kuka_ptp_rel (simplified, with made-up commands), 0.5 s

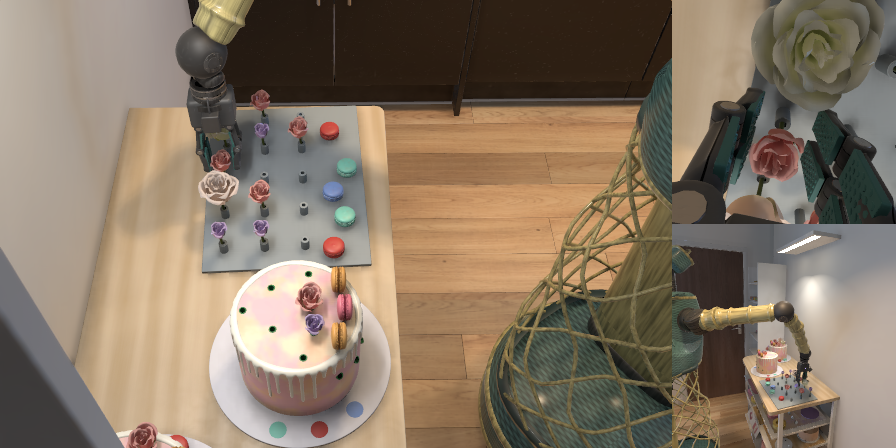R joints 124 67 12 92 -63 -41 -56, 622 -649 75, 4 13 -99, -85 53 3, 43. Torso joints 802. Camera 1009 277 1169, -34 -49 -80, -82 58 0

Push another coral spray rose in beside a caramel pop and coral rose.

PTP_REL {A1 4.62, A2 1.08, A3 -1.32, A4 1.37, A5 -1.44, A6 -2.93, A7 1.15}
GRIP(43.2)
